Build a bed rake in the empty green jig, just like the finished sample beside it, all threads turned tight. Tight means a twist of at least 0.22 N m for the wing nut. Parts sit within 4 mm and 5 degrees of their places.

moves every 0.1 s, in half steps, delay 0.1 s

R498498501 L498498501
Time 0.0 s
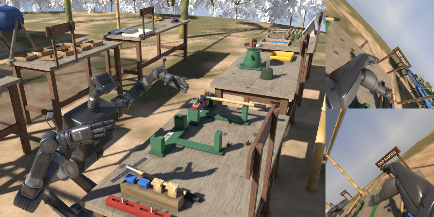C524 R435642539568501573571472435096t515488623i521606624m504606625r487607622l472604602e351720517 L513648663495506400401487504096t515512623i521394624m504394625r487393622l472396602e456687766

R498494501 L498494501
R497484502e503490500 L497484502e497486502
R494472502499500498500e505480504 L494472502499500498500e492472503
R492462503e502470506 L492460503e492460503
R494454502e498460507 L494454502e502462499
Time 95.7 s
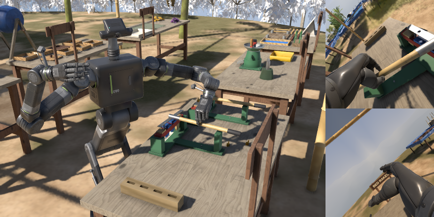C524 R419588560596501529529472408096t515488623i521606624m504606625r487607622l472604602e335664590 L545694638500600498551502586006t515467624i516438625m507455562r490457555l479458551e552655734

L500510500
L498510501
L498510501
L500510500
L500498500
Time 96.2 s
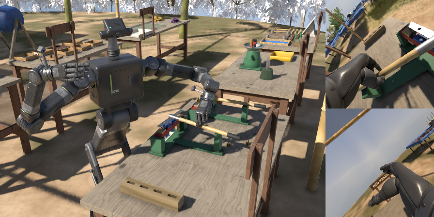C524 R419588560596501529529472408096t515488623i521606624m504606625r487607622l472604602e335664590 L545696637499600498551502586006t515468624i516438625m507455562r490457555l479458551e552656734

hold
hold
hold
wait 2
L501490502499498498500
L501482502498494497500
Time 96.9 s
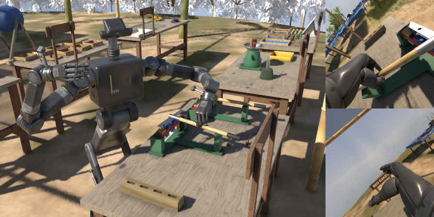C524 R419588560596501529529472408096t515488623i521606624m504606625r487607622l472604602e335664590 L545696637500600498551502586006t514467624i516438625m507455562r490457555l479458551e552656734

L500476503497490492500t505463481
L498478501497488492500
L498482501495490494500
L498488501496492495500
hold
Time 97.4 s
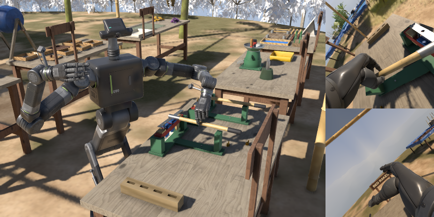C524 R419588560596501529529472408096t515488623i521606624m504606625r487607622l472604602e335664590 L545692638504600496545502589006t513467623i516438625m507455562r490457555l479458551e551653737

L500500500
Lt507463481
hold
hold
hold
L499500498
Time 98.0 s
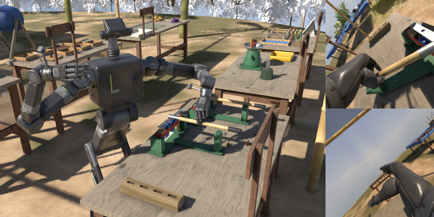C524 R419588560596501529529472408096t515488623i521606624m504606625r487607622l472604602e335664590 L545692638505600495543502590006t514467624i516438625m507455562r490457555l479458551e551652737

L499504498
L499508498
L499510498
L500510500t508463481
L500512500
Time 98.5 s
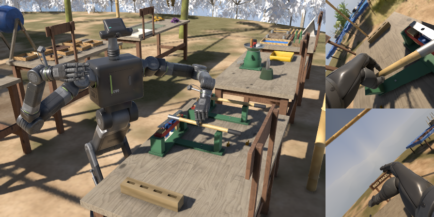C524 R419588560596501529529472408096t515488623i521606624m504606625r487607622l472604602e335664590 L545694637505600495543502590006t514467624i516438625m507455562r490457555l479458551e551653737

L500510500
L498510501
L500510500
L501510502
L500498500
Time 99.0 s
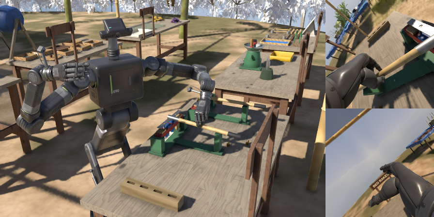C524 R419588560596501529529472408096t515488623i521606624m504606625r487607622l472604602e335664590 L545696637505600495543502590006t515468624i516438625m507455563r490457555l479458551e551654737

hold
hold
hold
hold
hold
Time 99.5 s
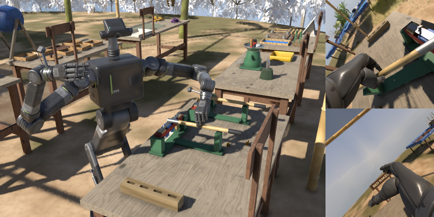C524 R419588560596501529529472408096t515488623i521606624m504606625r487607622l472604602e335664590 L545696637505600495543502590006t515467624i516438625m507455563r490457555l479458551e551654737

L500484503499498496500
L500474503498498494500
L500472503497498492500
L501478502497496492500
hold
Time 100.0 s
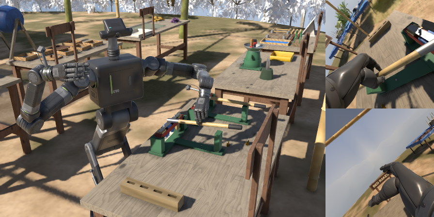C524 R419588560596501529529472408096t515488623i521606624m504606625r487607622l472604602e335664590 L545692638510599494542502591006t515467624i516438625m507455563r490457555l479458551e551652738

L503496500498498497500
L503500500499500498500
hold
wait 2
L502500499
L503504498
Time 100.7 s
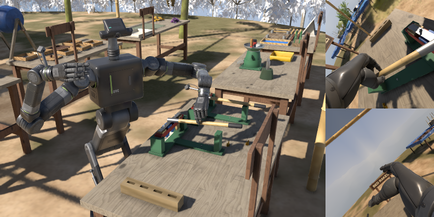C524 R419588560596501529529472408096t515488623i521606624m504606625r487607622l472604602e335664590 L545692638512599493541502591006t515467624i516438625m507455563r490457555l479458551e551651739

L503510498
L503510500
L503510500
L500510500
L500512500
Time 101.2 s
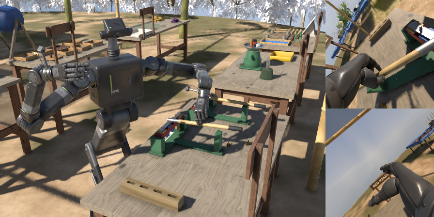C524 R419588560596501529529472408096t515488623i521606624m504606625r487607622l472604602e335664590 L545694638512599493541502591006t515467624i516438625m507455563r490457555l479458551e551652739

L500512500
L500512500
L500510500
L500510500
L500508500
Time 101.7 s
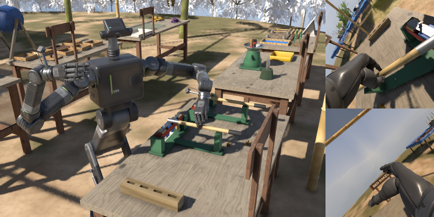C524 R419588560596501529529472408096t515488623i521606624m504606625r487607622l472604602e335664590 L545698638511599493541502591006t515467624i516438625m507455563r490457555l479458551e551653739

hold
L500498500t508463481
hold
hold
hold
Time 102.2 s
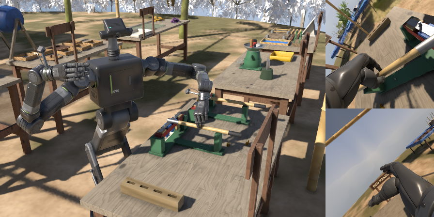C524 R419588560596501529529472408096t515488623i521606624m504606625r487607622l472604602e335664590 L545698638511599493541502591006t516468624i516438625m507455563r490457555l479458551e551653739

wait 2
Lt504478492i503522491
L500498500t500498500i500502500
Lt500501500i500499500
Lt501501500i501498500
Lt501501499
Lt500502500i500498500
L500498500t500509500i500492500m500501504r500501502l500501502
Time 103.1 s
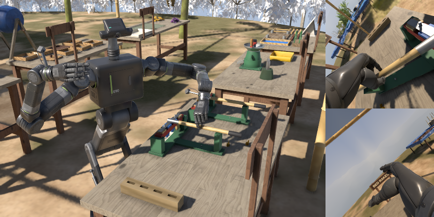C524 R419588560596501529529472408096t515488623i521606624m504606625r487607622l472604602e335664590 L545698638512599493541502591011t516471624i516435625m507455563r490457555l479458551e551653739

Li500491500m500501506r500502506l500502505
Lt500506500i499495500m500500506r500501504l500501504
Lt500501500m499500506r500503504
L500490500m499501505r500502504l500500502
L501470502m500501504
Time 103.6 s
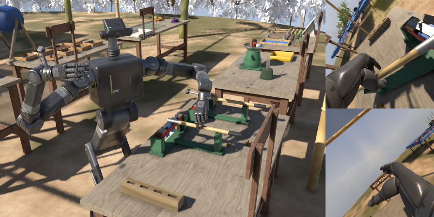C524 R419588560596501529529472408096t515488623i521606624m504606625r487607622l472604602e335664590 L545698638512599493541502591023t515479624i515427625m506456571r490460561l478460555e551653739

L511450501500498500500i500501500r500499504l501501504
L530438502499492496500t500493499i501507499r500499502l501501502
L555450503499486493500t500499500i500502500l501500502
L581482506499480488500t500495499i500505499
L596512506499476486500t501487497i501513497m500500497r500500498l500500498
